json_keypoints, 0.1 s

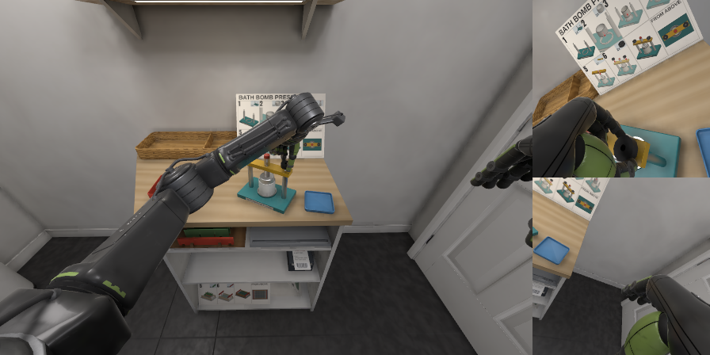R 390 -234 303, 0 0 -100, 100 0 0, 96, tips 15 -12 123, 21 106 124, 4 106 125, -13 107 122, -28 104 102. L 613 122 166, 1 2 -100, -84 -55 -2, 16, tips 15 -25 124, 15 -68 125, 6 -45 63, -10 -43 56, -22 -41 51. Camera 105 25 495, 76 24 -60, 30 -95 0
{"right": {"points": [389.8, -234.0, 422.8, 331.9, -233.5, 302.8, 447.9, -233.5, 302.9], "thumb": [15.0, -12.0, 123.1], "index": [21.1, 105.6, 124.2], "middle": [4.0, 106.2, 125.3], "ring": [-12.5, 106.7, 121.6], "little": [-28.1, 104.4, 102.2]}, "left": {"points": [611.8, 119.6, 285.8, 597.6, 112.3, 165.4, 628.1, 132.3, 166.1], "thumb": [15.2, -24.9, 124.3], "index": [15.3, -68.0, 125.3], "middle": [6.1, -44.8, 62.8], "ring": [-10.0, -43.1, 55.7], "little": [-21.6, -41.2, 51.0]}}

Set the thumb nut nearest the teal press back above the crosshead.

{"right": {"points": [390.3, -233.8, 422.8, 332.3, -233.3, 302.8, 448.3, -233.3, 302.8]}, "left": {"points": [613.1, 120.4, 285.2, 604.9, 117.2, 165.1, 622.9, 129.0, 165.4], "thumb": [16.1, -40.6, 120.0], "index": [17.3, -52.6, 121.3], "middle": [6.0, -44.8, 62.7], "ring": [-10.1, -43.4, 55.4], "little": [-21.1, -41.2, 51.1]}}
